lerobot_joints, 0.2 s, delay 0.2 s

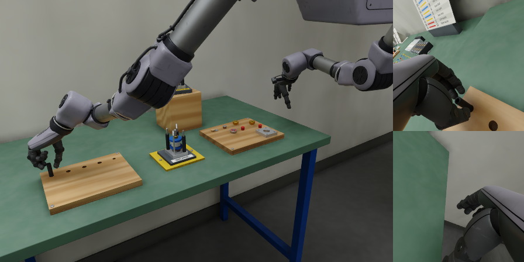R joints 20 0 75 163 55 -172, 612 -204 945, 4 -22 -97, 99 -12 7, 96, tips 15 -12 123, 26 105 124, 5 106 125, -16 106 122, -40 102 103. L joints 13 36 45 -4 -45 73, 406 729 911, 2 7 -100, -26 -96 -7, 24, tips 15 -27 124, 22 -66 125, 5 -66 125, -11 -40 66, -27 -38 60. Torso joints 644. Base. Camera -515 511 1365, 88 -25 -40, -28 -96 -3
{"right_j1.pos": 20.0, "right_j2.pos": 0.0, "right_j3.pos": 75.0, "right_j4.pos": 162.8, "right_j5.pos": 55.5, "right_j6.pos": -172.3, "right_grip.pos": 100, "right_thumb_x.pos": 15.0, "right_thumb_y.pos": -12.0, "right_thumb_z.pos": 123.1, "right_index_x.pos": 25.9, "right_index_y.pos": 105.4, "right_index_z.pos": 124.4, "right_middle_x.pos": 5.0, "right_middle_y.pos": 106.3, "right_middle_z.pos": 125.3, "right_ring_x.pos": -16.1, "right_ring_y.pos": 106.2, "right_ring_z.pos": 121.7, "right_little_x.pos": -39.7, "right_little_y.pos": 102.0, "right_little_z.pos": 103.2, "left_j1.pos": 13.2, "left_j2.pos": 36.4, "left_j3.pos": 44.6, "left_j4.pos": -4.2, "left_j5.pos": -45.0, "left_j6.pos": 73.1, "left_grip.pos": 25, "left_thumb_x.pos": 15.1, "left_thumb_y.pos": -27.1, "left_thumb_z.pos": 124.2, "left_index_x.pos": 22.2, "left_index_y.pos": -66.0, "left_index_z.pos": 125.0, "left_middle_x.pos": 5.0, "left_middle_y.pos": -66.1, "left_middle_z.pos": 125.4, "left_ring_x.pos": -11.3, "left_ring_y.pos": -40.3, "left_ring_z.pos": 66.1, "left_little_x.pos": -27.1, "left_little_y.pos": -37.8, "left_little_z.pos": 59.6, "t1.pos": 644.1, "forward.pos": 0.0, "left.pos": 0.0, "turn_left.pos": 0.0}

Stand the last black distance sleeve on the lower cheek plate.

{"right_j1.pos": 19.9, "right_j2.pos": 0.0, "right_j3.pos": 75.0, "right_j4.pos": 162.8, "right_j5.pos": 55.5, "right_j6.pos": -172.3, "right_grip.pos": 100, "right_thumb_x.pos": 15.0, "right_thumb_y.pos": -12.0, "right_thumb_z.pos": 123.1, "right_index_x.pos": 25.9, "right_index_y.pos": 105.4, "right_index_z.pos": 124.4, "right_middle_x.pos": 5.0, "right_middle_y.pos": 106.3, "right_middle_z.pos": 125.3, "right_ring_x.pos": -16.1, "right_ring_y.pos": 106.2, "right_ring_z.pos": 121.8, "right_little_x.pos": -39.7, "right_little_y.pos": 102.0, "right_little_z.pos": 103.2, "left_j1.pos": 13.2, "left_j2.pos": 36.4, "left_j3.pos": 44.6, "left_j4.pos": -4.2, "left_j5.pos": -45.0, "left_j6.pos": 73.1, "left_grip.pos": 12, "left_thumb_x.pos": 15.1, "left_thumb_y.pos": -33.7, "left_thumb_z.pos": 124.2, "left_index_x.pos": 22.0, "left_index_y.pos": -60.2, "left_index_z.pos": 125.0, "left_middle_x.pos": 5.0, "left_middle_y.pos": -58.0, "left_middle_z.pos": 125.5, "left_ring_x.pos": -11.3, "left_ring_y.pos": -40.3, "left_ring_z.pos": 66.2, "left_little_x.pos": -27.4, "left_little_y.pos": -37.7, "left_little_z.pos": 59.7, "t1.pos": 644.2, "forward.pos": 0.0, "left.pos": -0.1, "turn_left.pos": 0.0}
